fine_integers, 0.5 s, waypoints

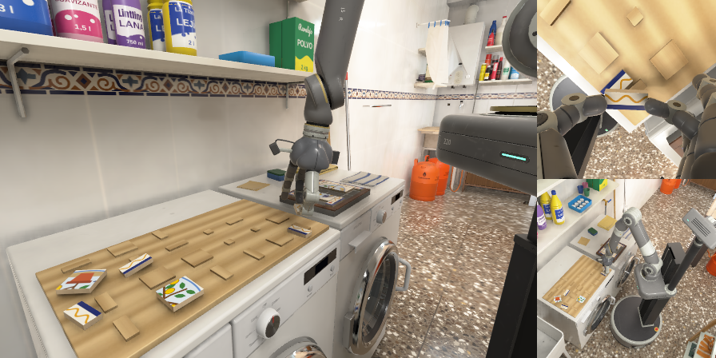R 374 -239 75, 16 1 -99, 10 -100 1, 46, tips 0 -37 159, 30 94 176, 0 33 160, -30 94 177. Base. Camera 425 402 324, 5 -96 -27, -100 -4 -1
37434,-23862,7522,31254,1546,2560,4640,0,-3654,15856,3034,9448,17607,0,3316,16011,-3034,9409,17650,0,0,0

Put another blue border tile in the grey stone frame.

26002,-39365,7622,30706,-5236,1092,3105,0,-3046,15575,3034,9523,17605,0,2370,15665,-3034,9483,17640,14,-3,1
